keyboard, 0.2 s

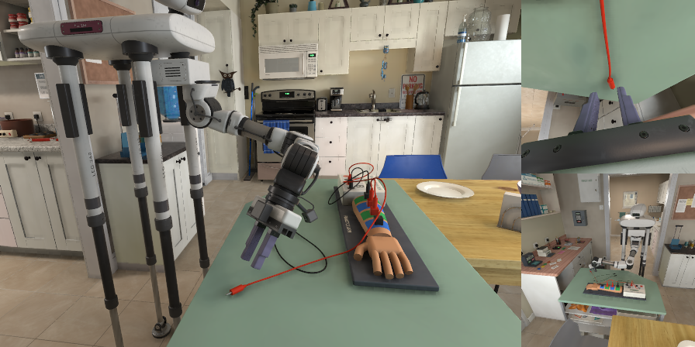R -27 335 543, -47 82 -33, 57 0 -82, 29. Base. Camera 392, -1 27 96, 100 3 0

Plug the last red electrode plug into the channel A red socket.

> a3 f3 s2 q1
